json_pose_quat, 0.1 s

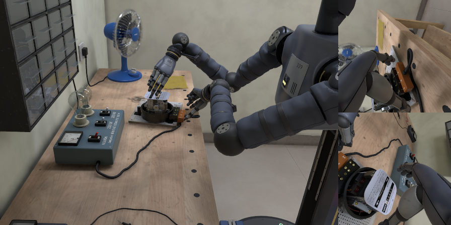R 535 -336 151, 42 -9 -90, 22 97 0, 96, tips 15 -21 118, 21 115 118, 4 115 121, -13 116 116, -27 108 100. L 406 -279 69, 64 -14 -75, 21 98 -1, 96, tips 15 12 123, 24 -105 124, 6 -106 125, -10 -41 62, -22 -39 57. Camera 553 884 646, -5 -89 -45, -100 4 3
{"right": {"position": [0.535, -0.336, 0.151], "rotation": [0.217, 0.110, 0.970, -0.024], "gripper": 0.096, "thumb": [0.015, -0.021, 0.118], "index": [0.021, 0.115, 0.118], "middle": [0.004, 0.115, 0.121], "ring": [-0.013, 0.116, 0.116], "little": [-0.027, 0.108, 0.100]}, "left": {"position": [0.406, -0.279, 0.069], "rotation": [0.348, 0.096, 0.932, -0.041], "gripper": 0.096, "thumb": [0.015, 0.012, 0.123], "index": [0.024, -0.105, 0.124], "middle": [0.006, -0.106, 0.125], "ring": [-0.010, -0.041, 0.062], "little": [-0.022, -0.039, 0.057]}}

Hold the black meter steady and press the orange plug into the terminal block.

{"right": {"position": [0.534, -0.346, 0.181], "rotation": [0.217, 0.111, 0.970, -0.024], "thumb": [0.016, -0.021, 0.118], "index": [0.021, 0.115, 0.119], "little": [-0.028, 0.111, 0.098]}, "left": {"position": [0.397, -0.245, 0.086], "rotation": [0.347, 0.095, 0.932, -0.039], "middle": [0.006, -0.106, 0.126], "ring": [-0.010, -0.041, 0.064], "little": [-0.021, -0.040, 0.058]}}
